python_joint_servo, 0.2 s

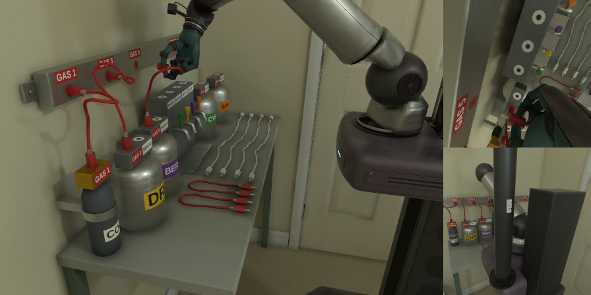R joints -18 51 -69 82 -101 -94 -127, 616 -50 334, 34 88 -32, 0 -34 -94, 3, tips 17 34 106, 18 57 108, 6 45 63, -10 43 56, -22 42 51. Torso joints 697. Base. Camera 239 761 508, 23 -88 -41, -97 -26 0
arm.servo_j([-0.307, 0.889, -1.197, 1.426, -1.766, -1.638, -2.224])
arm.gripper.move(0.003)
arm.move_thumb(0.017, 0.034, 0.106)
arm.move_index(0.018, 0.057, 0.108)
arm.move_middle(0.006, 0.045, 0.063)
arm.move_ring(-0.010, 0.043, 0.056)
arm.move_little(-0.022, 0.042, 0.051)
torso.move(0.697)
base.move(0.000, 0.000, 0.000)

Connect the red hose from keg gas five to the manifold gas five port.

arm.servo_j([-0.252, 0.938, -1.155, 1.298, -1.729, -1.637, -2.163])
arm.gripper.move(0.000)
arm.move_thumb(0.020, 0.055, 0.094)
arm.move_index(0.023, 0.036, 0.093)
arm.move_middle(0.006, 0.044, 0.063)
arm.move_little(-0.021, 0.042, 0.051)
